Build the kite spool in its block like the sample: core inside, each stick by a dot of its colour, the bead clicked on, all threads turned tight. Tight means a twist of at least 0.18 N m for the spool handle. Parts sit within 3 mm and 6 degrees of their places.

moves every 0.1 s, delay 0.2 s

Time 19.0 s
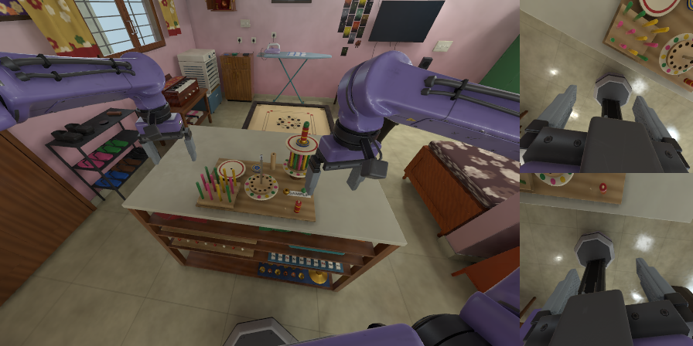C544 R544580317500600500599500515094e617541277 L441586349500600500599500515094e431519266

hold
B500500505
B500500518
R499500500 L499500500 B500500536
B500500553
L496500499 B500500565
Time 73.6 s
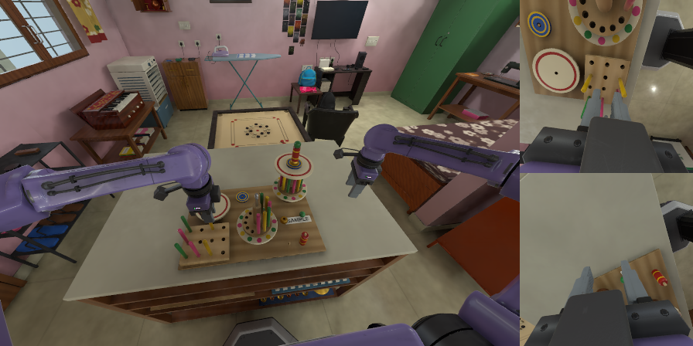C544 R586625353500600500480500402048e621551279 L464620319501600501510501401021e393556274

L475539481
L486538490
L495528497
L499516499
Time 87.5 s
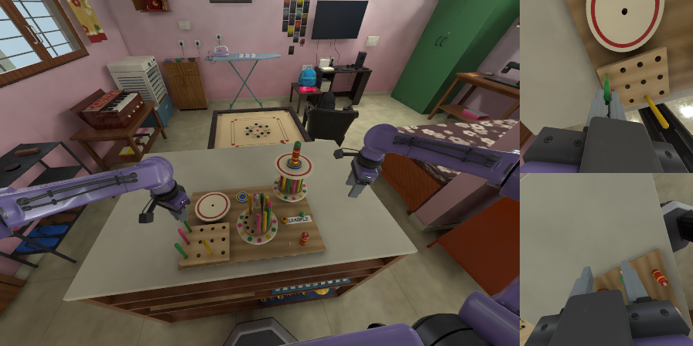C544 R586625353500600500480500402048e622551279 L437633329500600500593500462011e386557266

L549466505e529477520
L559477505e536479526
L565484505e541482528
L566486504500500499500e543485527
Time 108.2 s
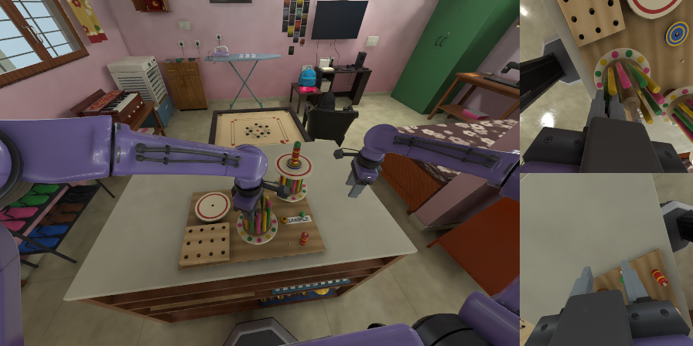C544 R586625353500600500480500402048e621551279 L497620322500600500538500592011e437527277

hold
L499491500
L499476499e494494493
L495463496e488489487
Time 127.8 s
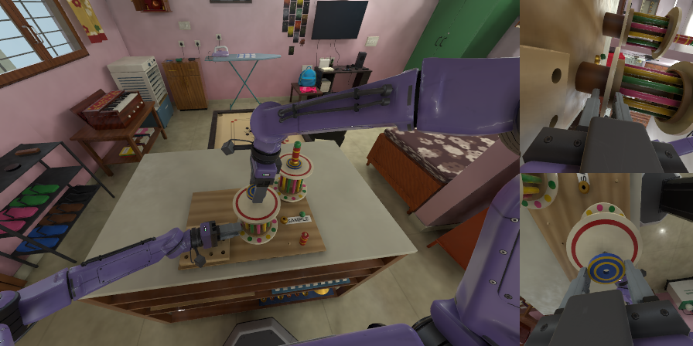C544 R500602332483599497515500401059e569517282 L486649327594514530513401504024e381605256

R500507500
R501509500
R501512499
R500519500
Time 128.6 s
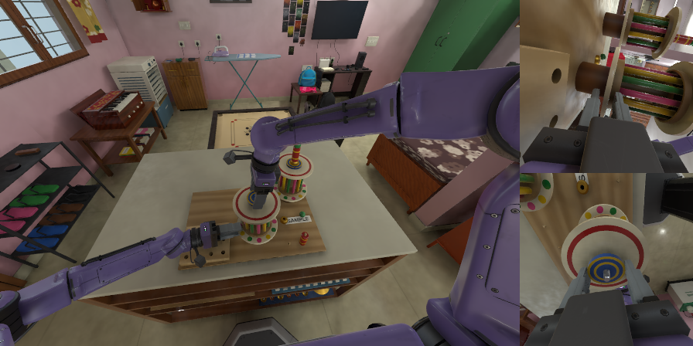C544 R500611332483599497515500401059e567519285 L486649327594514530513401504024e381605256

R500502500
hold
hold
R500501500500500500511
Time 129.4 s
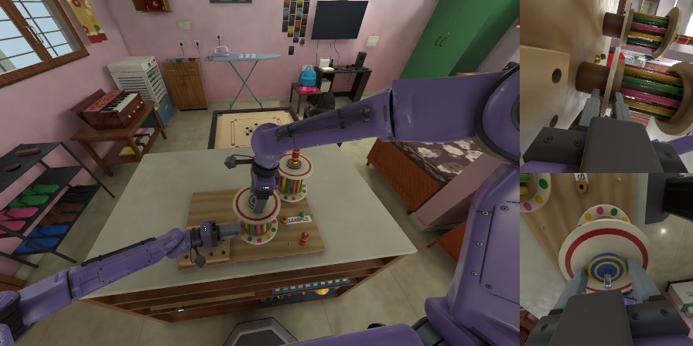C544 R500614332483598498515500401069e567520286 L486649327594514530513401504024e381605256

R504488500
R508477502500501500500
R518472508500505502500
R529479514500510504500e528498490
R541491519500515506500e536501492
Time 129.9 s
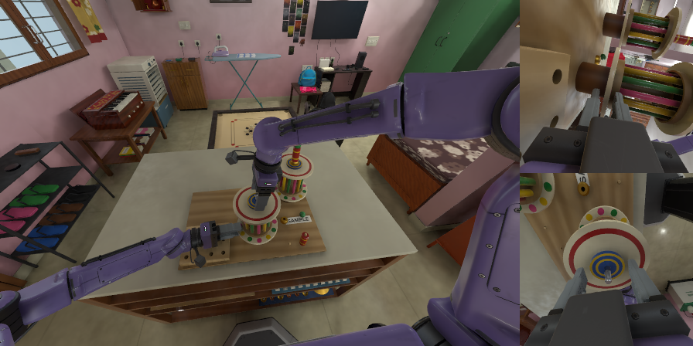C544 R502609332483598498514500401070e568519285 L486649327594514530513401504024e382605256

R549504521500518507500
R552517517500520508500
R551527511500520508500
R544537503501520508500
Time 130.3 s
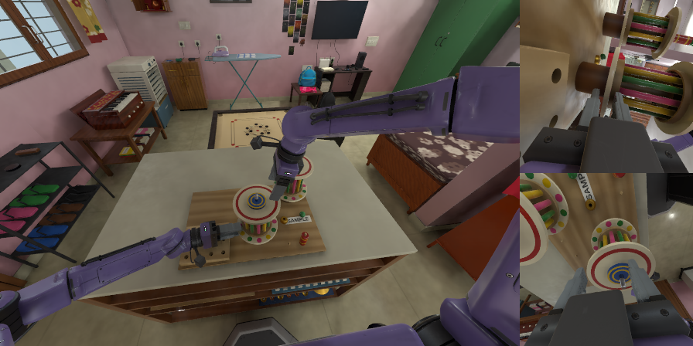C544 R516606339475597501496501400070e579518282 L486649327594514530513401504024e381605256

R537544498502520507500e525508496
R528551495503520507500
R519555495503520507500
R510558497503520507500
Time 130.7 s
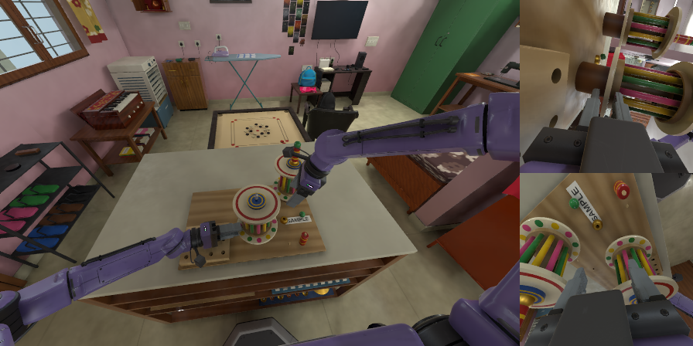C544 R531619340467594510472500404070e590521279 L486649327594514530513401504024e381605256

R501559501504520507500
R494558505504519506500
R489555510504518506500
R486547512504516505500
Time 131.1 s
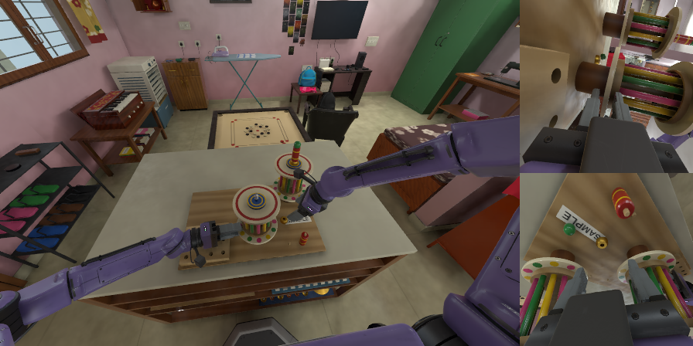C544 R534640340463590522450500414070e590525285 L486649327594514530513401504024e381605256

R486537512504512504500
R490522509503507502500
R495510504
hold
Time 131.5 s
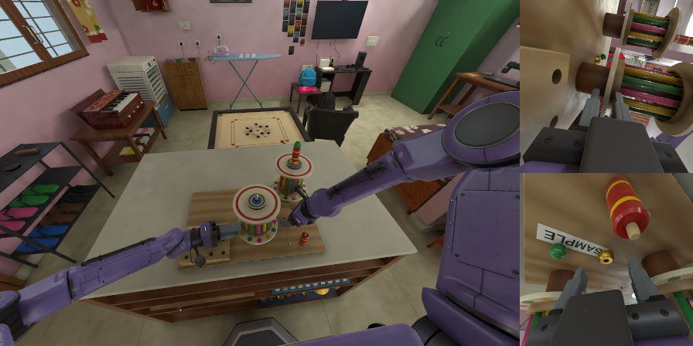C544 R530656343462587532435500424070e581533298 L486649327594514530513401504024e381605256

hold
hold
hold
R499499500
R499499500
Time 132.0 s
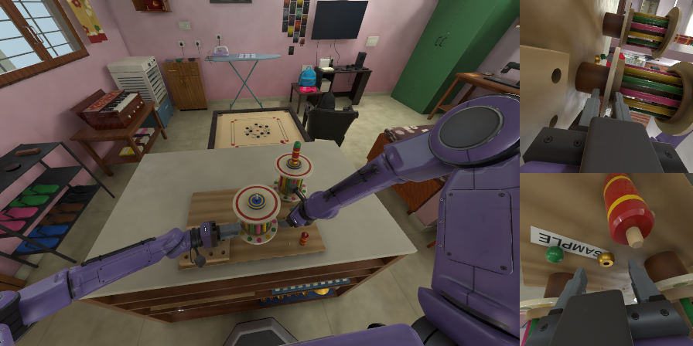C544 R530657344463586533434500425070e579535301 L486649327594514530513401504024e381605256

hold
hold
R495510504500500500477
R492520507
R492521507
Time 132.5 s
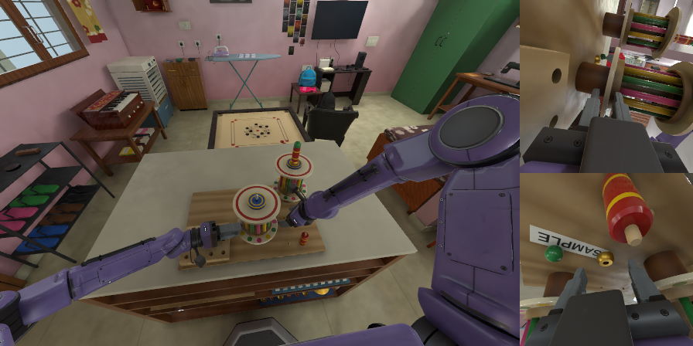C544 R529657344463586533434500425070e579535301 L486649327594514530513401504024e381605256

R495513505
hold
hold
hold
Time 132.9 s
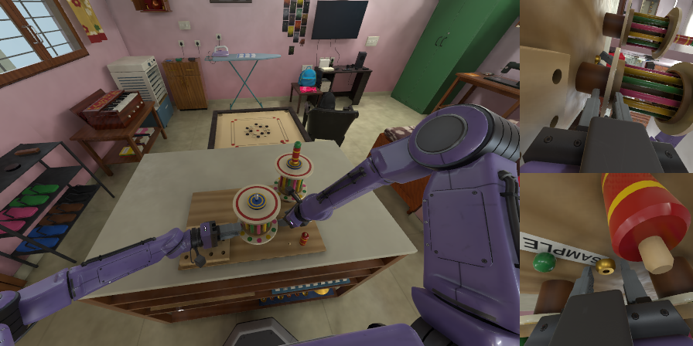C544 R527663346463587533434500425047e577540304 L486649327594514530513401504024e382605256

hold
hold
R500500500500500500460
R500500500500500500460
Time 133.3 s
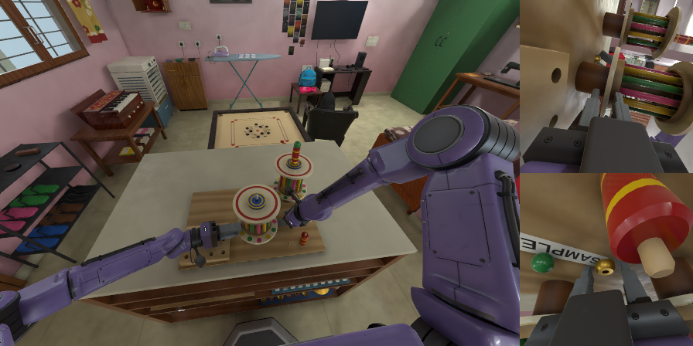C544 R527663346463586533434500425047e576540305 L486649327594514530513401504024e381605256

R500500500500500500469
hold
R501498499
R505486494500497500500
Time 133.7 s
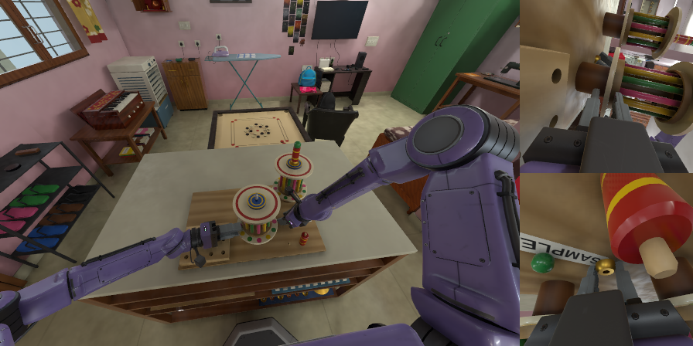C544 R527663346463586533434500425031e576540305 L486649327594514530513401504024e381605256

R510471488500494500500
R512455481500490500500
R511446476499487500500
R507441473499485500500
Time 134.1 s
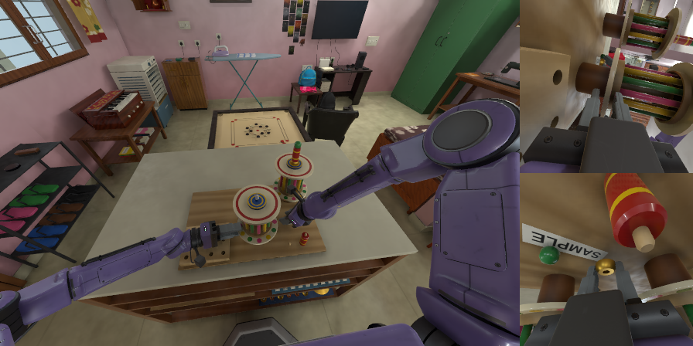C545 R529657344461586532437500422031e580537302 L486649327594514530513401504024e382605256

R502440474499484500500e538475448
R498440475500484500500e536482449
R494441477500485500500e532488452
R491446480500489500500
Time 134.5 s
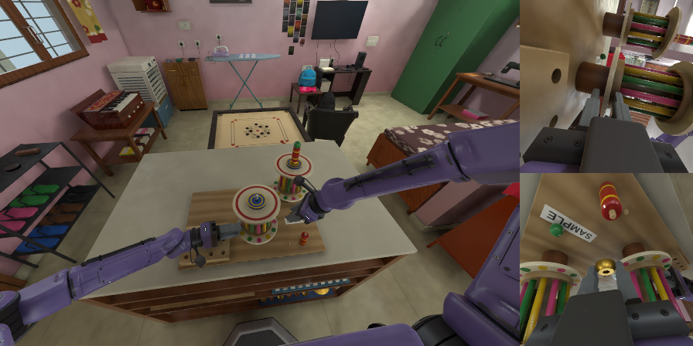C544 R531637335456587524452500413031e592526286 L486649327594514530513401504024e381605256

R487453485499493500500
R484458488499496500500e520505481
R476457494e517508490
R468454499e507503497
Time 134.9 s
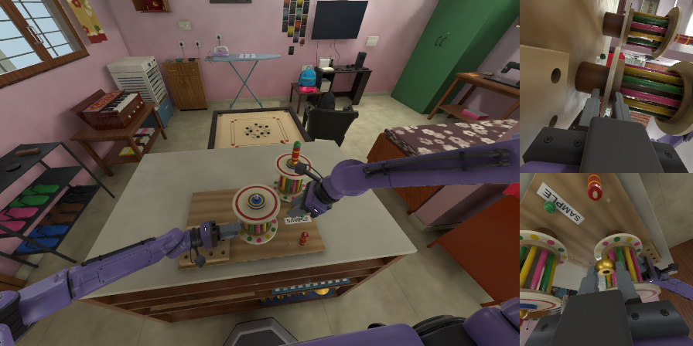C544 R528619329454587519463500407031e600521271 L486649327594514530513401504024e381605256

R459458506e482491507
R450465510e468486515
R447477514
R451486514e456487516
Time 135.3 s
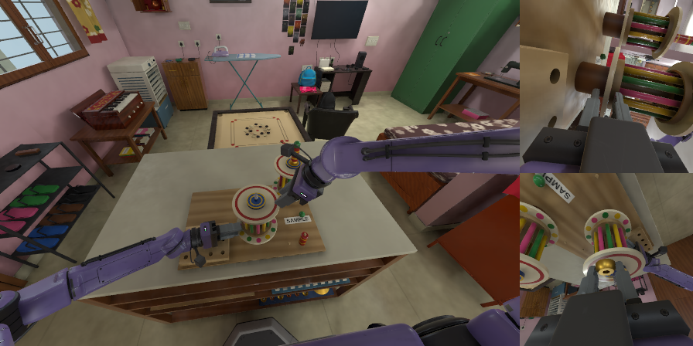C544 R516604328454587518464500407031e601522269 L486649327594514530514401504024e381605256

R464497511e461489511
R478505506
R490507502
hold
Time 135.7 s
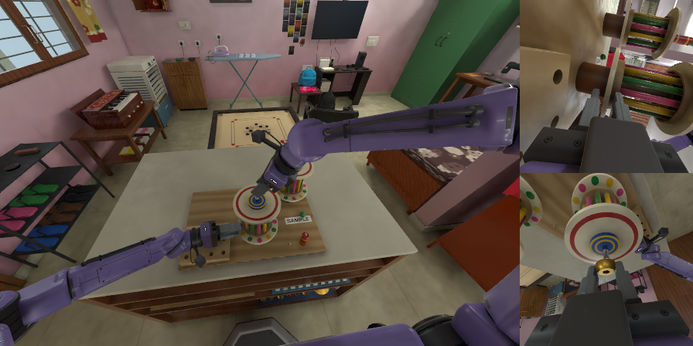C544 R501599332454587517464500407031e587517274 L486649327594514530513401504024e382605256

hold
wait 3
R500501500
R500503500
R500506500e493497499
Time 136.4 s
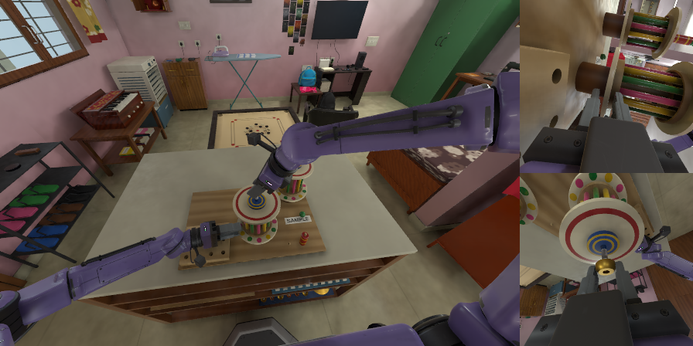C544 R499601333453587518464500407031e583516276 L486649327594514530513401504024e381605256

R500507500e492497498
R500509500e492498500
R500510500e495500503
R500515500e496502506
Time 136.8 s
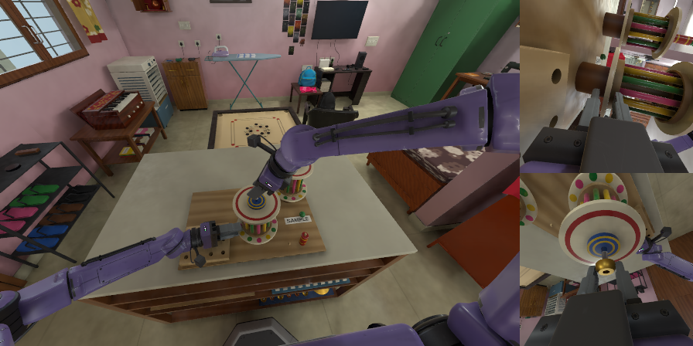C544 R499603333453587518464500407031e582516276 L486649327594514530513401504024e381605256

R500517500e496503508
R500516500
R500511500
hold
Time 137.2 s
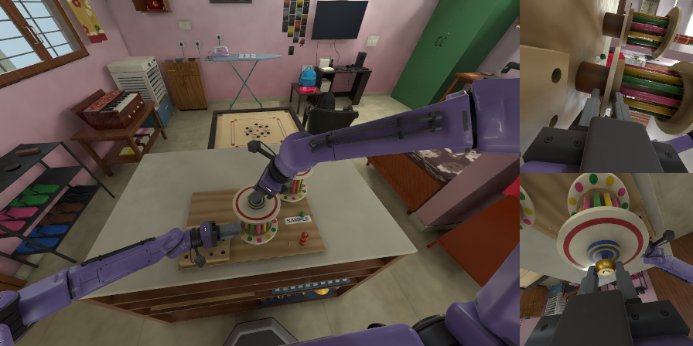C544 R499607333453587518464500407031e580516278 L486649327594514530513401504024e381605256

R500502500
hold
hold
R500500500500501500511
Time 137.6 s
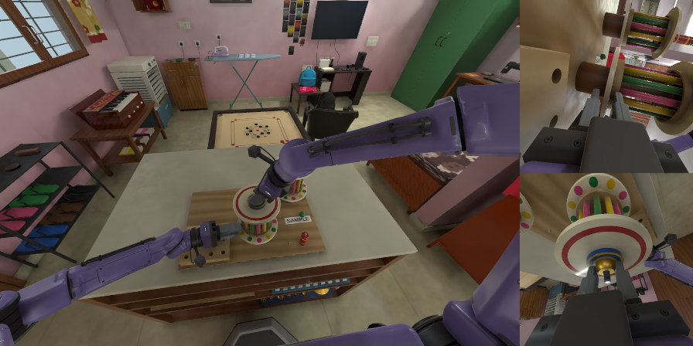C544 R499610333453587518464500407031e579517279 L486649327594514530513401504024e381605256

hold
hold
hold
R504493498500498499500
R511480495500496498500
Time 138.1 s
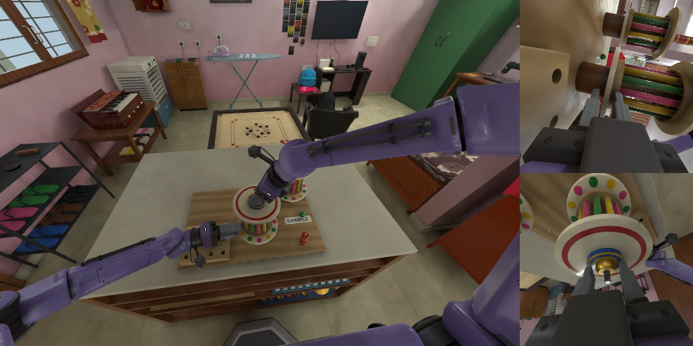C544 R499610333453587518463500407042e579516278 L486649327594514530513401504024e381605256

R520467492499491496500
R528460489498487494500
R535461488497483492500e535506484
R542466489498481491500e535509486
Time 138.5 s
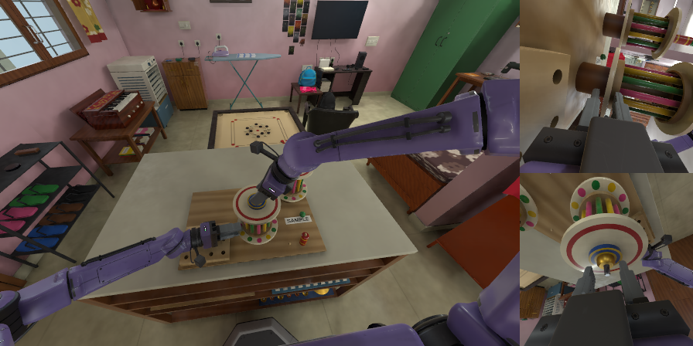C544 R502605331455588516467500406042e583516275 L486649327594514530513401504024e382605256

R548478490498480490500e534511488
R553493491499480490500e531512491
R553511491499480489500e527513495
R550525492500481489500e523514499
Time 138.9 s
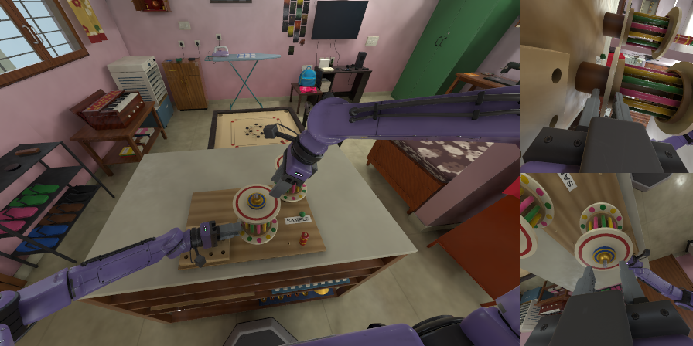C544 R516593328461592505488500401042e596518269 L486649327594514530513401504024e381605256

R544537492500481489500
R536545493501481490500
R527550493501480490500e505510514
R519553494502480490500e499509519
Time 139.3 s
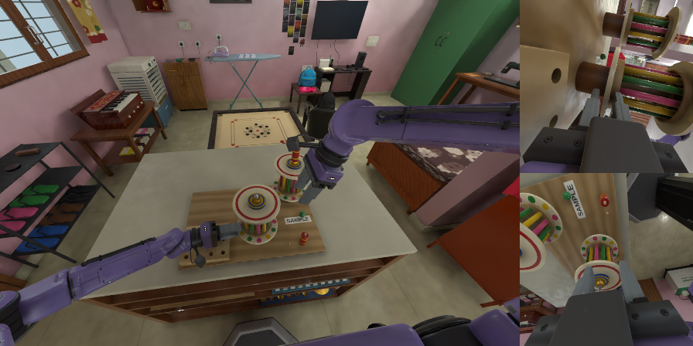C544 R533599325472596497512501401042e604523268 L486649327594514530513401504024e381605256

R514555496503481490500e493508524
R510556497504481490500e488507527
R507555498505481491500e484506529
R505554499505481492500e480507531
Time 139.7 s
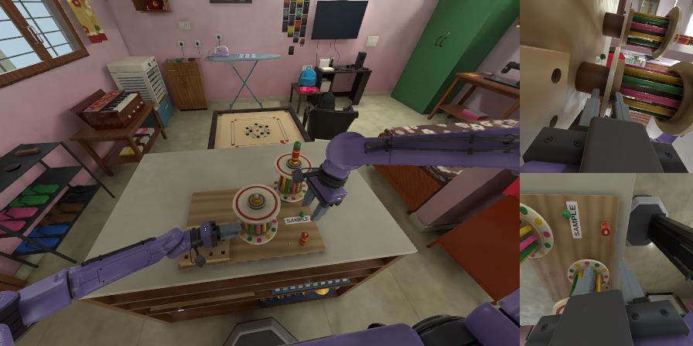C544 R541617323485599494535500406042e605527274 L486649327594514530513401504024e381605256

R503551499505483493500e478508530
R502545500504486494500e479508527
R501533500503490496500e483507520
Re491504511
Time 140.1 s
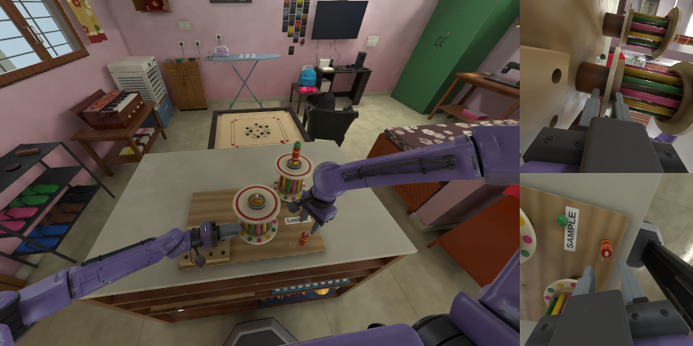C544 R544637323496600497555500417042e599530285 L486649327594514530513401504024e381605256

R500506500
hold
hold
hold
